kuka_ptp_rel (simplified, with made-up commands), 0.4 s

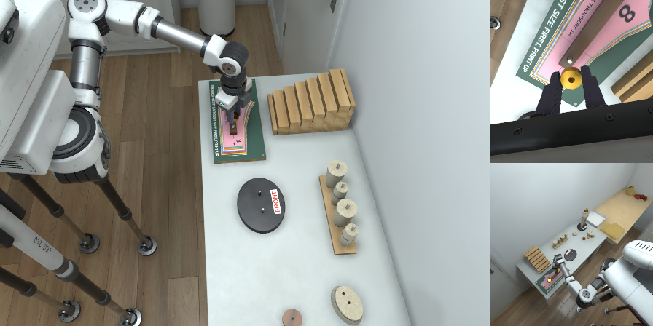R joints -102 110 94 118 74 78 -162, 555 289 101, -1 0 -100, 52 85 0, 27. Torso joints 614. Base. Camera 639 -430 1010, -4 52 -85, 100 8 1

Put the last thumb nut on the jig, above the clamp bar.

PTP_REL {A1 -0.34, A2 -1.29, A3 2.65, A4 1.33, A5 2.97, A6 -2.14, A7 -0.78}
GRIP(0.0)
